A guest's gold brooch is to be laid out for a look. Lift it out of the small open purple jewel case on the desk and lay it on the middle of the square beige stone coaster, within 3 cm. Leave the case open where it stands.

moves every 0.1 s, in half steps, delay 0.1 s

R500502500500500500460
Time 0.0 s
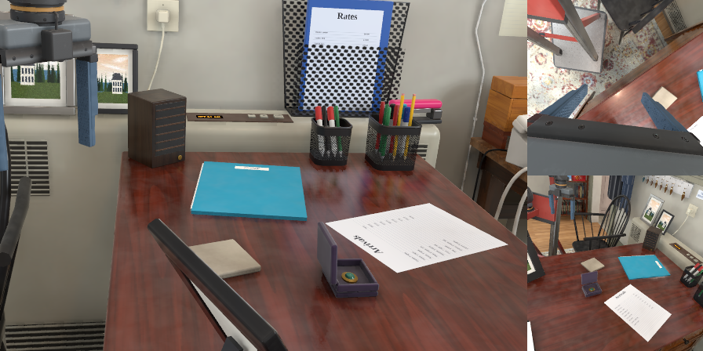C520 R432572457500600500558500582128e355464394

R512504503500498500460
R527506508501494498460
R549510513499490497500
R567512517500486496500
R583516520498484495460
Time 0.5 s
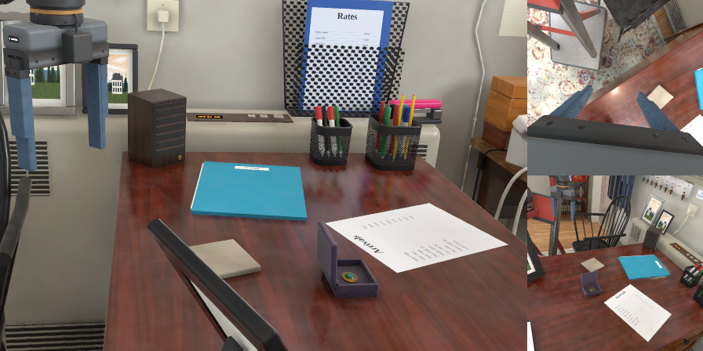C520 R440573459501600500553499585097e359464397

R593518522498482495460
R600520525498480495477
R602518526499478493500
R600518525499480493500
R602516526501480494500
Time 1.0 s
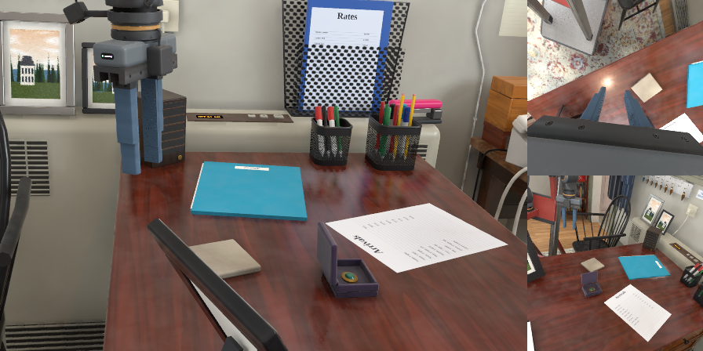C520 R465577465506600499537499593045e377470409

R604518527501478494500
R600518525500480491500
R602520528500480491500
R600518527499480493500
R600522525499480493500
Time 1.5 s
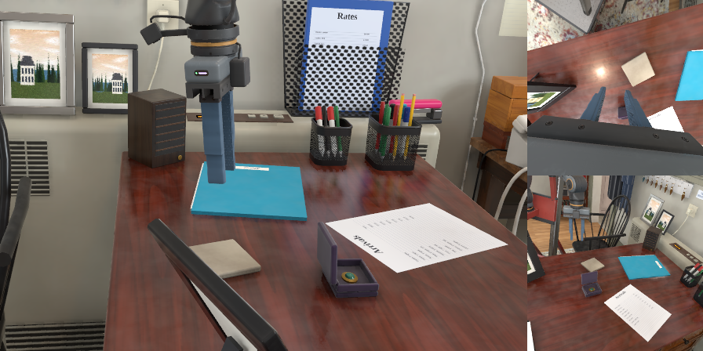C520 R493582473511599500518498598045e397480419

R600524527499478493500
R600528527499478493500
R600532527501480494500
R599534524501480494500
R598536526499480493500
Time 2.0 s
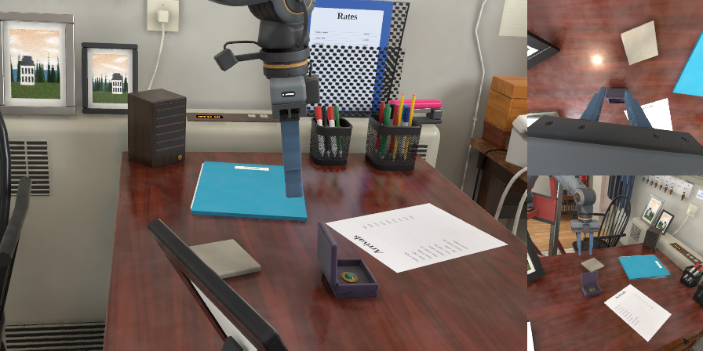C520 R520589480515599501499499600045e416498428

R590536525499480493500
R582536521501482494500
R567530517501488494500
R551524514500492496500
R533516510
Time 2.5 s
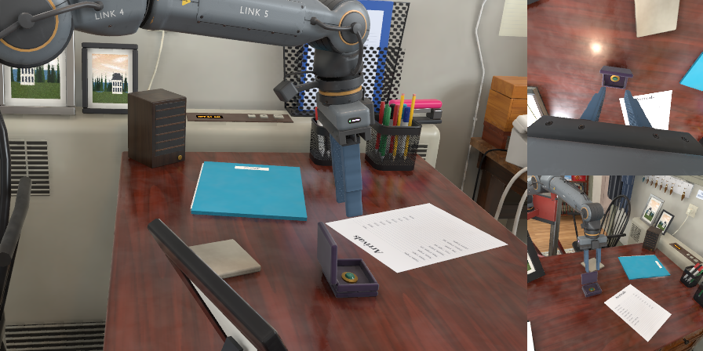C520 R541598486519598503483500599045e433524434

R515510505
R505502502
hold
R500502500
hold
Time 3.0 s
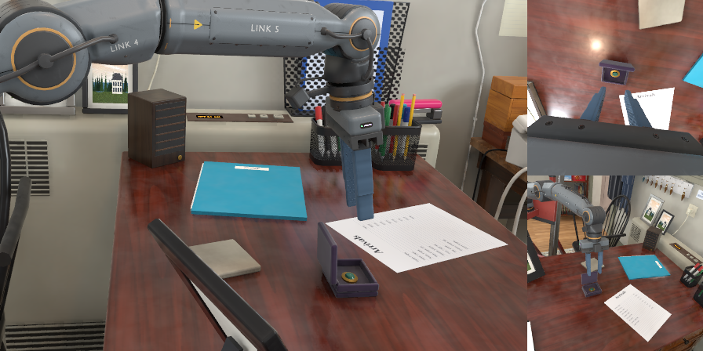C520 R544599487520598503482500598045e437534436

hold
hold
R501518498
R500536496499502502500
R501556494500502504500
R500568496500502504500
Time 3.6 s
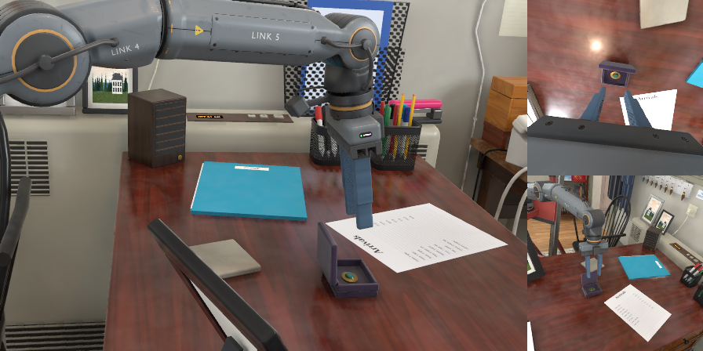C520 R545602487519598503483500599045e437535435

R500576496500502504500
R500572500
R500562500499500502500
R500544500499500502500
R500526500
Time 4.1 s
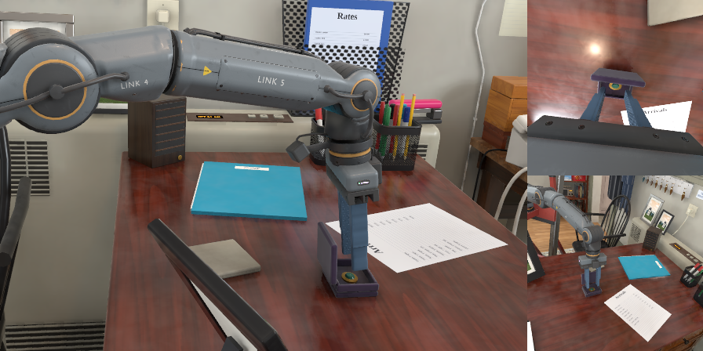C520 R545622486516599502484500599045e439543436

R500512500
hold
hold
hold
R498502499
R498506499
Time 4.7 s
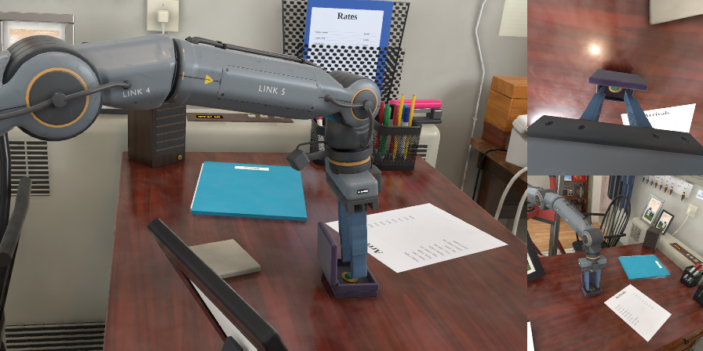C520 R545624486515599502484500599045e440545436

R498510499
R501514498499500502500
R501512498
R500514500
R497508501
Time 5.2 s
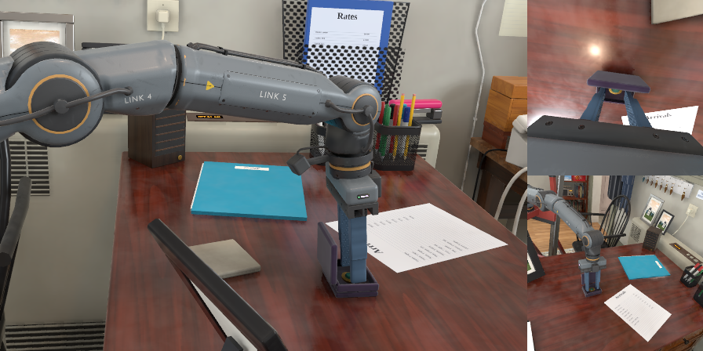C520 R545626486515599502484500599045e440547436

R500510500
R500508500
R500508500
R498508499
R500510500
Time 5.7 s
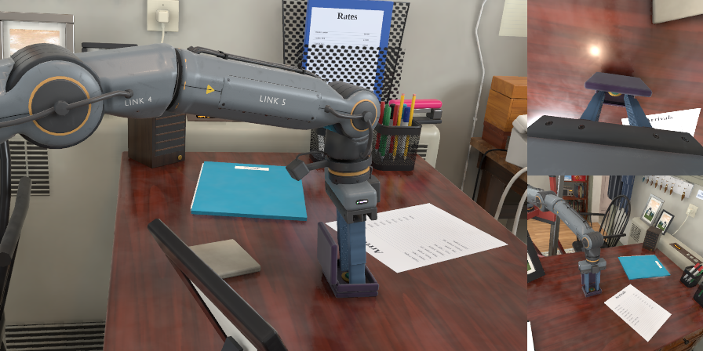C520 R544628486515599502484500599045e440547436

R500502500
hold
hold
hold
hold
